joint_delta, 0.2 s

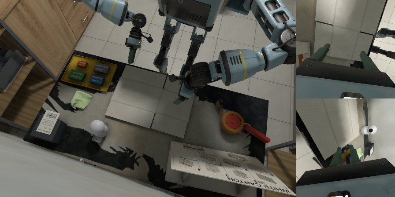R joints 110 39 -128 140 7 -83 23, 418 -153 874, 75 10 -65, 64 10 76, 25. L joints 121 41 -112 102 100 -58 -26, 503 154 915, 4 -27 -96, -99 -13 0, 96. Torso joints 441. Base. Camera 901 201 1727, -35 -19 -92, -43 90 -2

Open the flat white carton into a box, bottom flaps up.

R403449468487413425543500 L463418495451475534541500 B500500500
